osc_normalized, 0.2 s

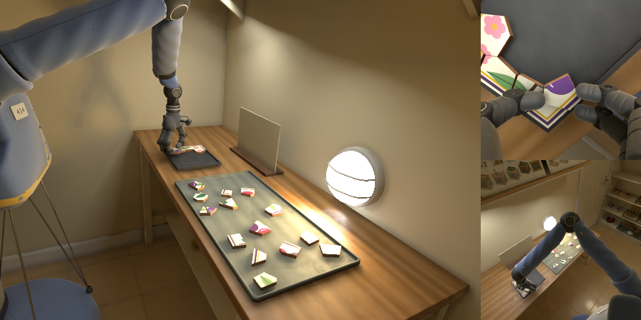R 623 241 34, 1 0 -100, -67 -74 -1, 37, tips 0 -31 159, 15 28 160, -15 28 161. Base. Camera 472 -1061 519, 32 87 -37, 95 -31 7

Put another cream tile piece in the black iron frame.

[-0.004, 0.007, -0.025, 0.000, 0.000, 0.000, 0.71, 0.000, 0.000, 0.000, 0.000, 0.000, 0.000, 0.000, 0.000, 0.000, 0.000, 0.000, 0.000]
